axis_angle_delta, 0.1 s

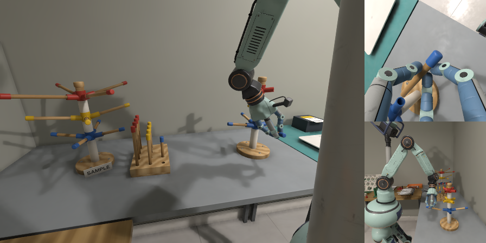R 359 -106 158, -12 -58 -81, -7 81 -58, 12, tips 0 -14 148, 11 11 147, -8 9 148. Base. Camera -135 335 401, 93 -16 -33, -18 -98 -2

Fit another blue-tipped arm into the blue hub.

position: 0.2 -0.1 0.0; rotation: 0.07 -0.20 0.98 2.6; gripper: 0.0; thumb: 0.0 0.8 -0.4; index: 0.1 -0.2 0.0; middle: 0.1 -0.7 -0.1
base: 0.0 0.0 0.0
